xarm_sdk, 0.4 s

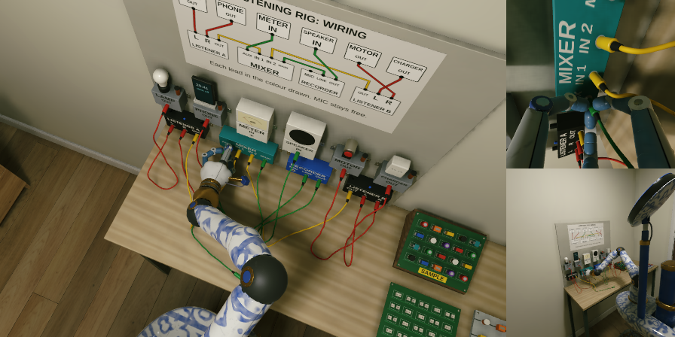R 670 177 111, 92 14 -36, -39 32 -86, 8, tips 0 -11 132, 11 6 133, -11 6 133. Base. Camera 199 -93 1282, 35 13 -93, 38 -92 1
arm.set_servo_cartesian([670.4, 177.1, 110.6, -112.7, 20.7, -89.8])
arm.set_gripper_position(47)
arm.move_thumb(0.0, -11.0, 132.2)
arm.move_index(10.9, 6.0, 133.0)
arm.move_middle(-10.7, 6.2, 133.1)
base.move(0.0, 0.0, 0.0)

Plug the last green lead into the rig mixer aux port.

arm.set_servo_cartesian([673.4, 176.7, 110.8, -112.5, 20.7, -89.8])
arm.set_gripper_position(0)
arm.move_thumb(0.0, -15.0, 132.7)
arm.move_index(-0.7, 6.1, 123.0)
arm.move_middle(0.7, 6.2, 124.0)
